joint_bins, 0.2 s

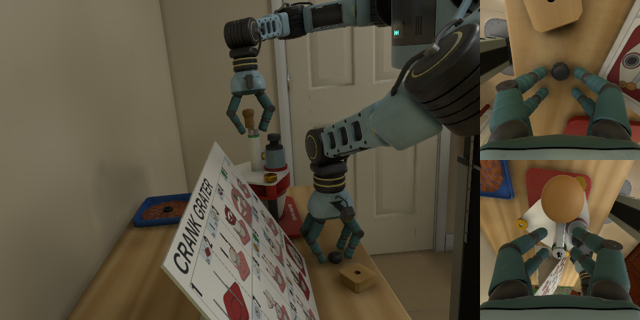R joints 89 35 -95 100 -89 79 58, 465 -82 242, -1 12 -99, -99 -12 0, 35, tips 18 -26 131, 19 26 131, -19 26 131, -19 -26 131. L joints 52 44 -98 110 -130 69 85, 332 142 17, 1 0 -100, 99 16 0, 38, tips 18 27 131, 19 -27 131, -19 -27 131, -19 27 131. Torso joints 811. Base. Camera 480 815 414, 2 -96 -27, -99 0 -10

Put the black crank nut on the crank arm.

128 128 128 128 128 128 128 81 128 128 128 128 128 128 128 128 128 128 128 128 128 128 128 128 128 128 128 79 128 125 128 128 130 128 128 131 128 128 125 128 128 128 128 128
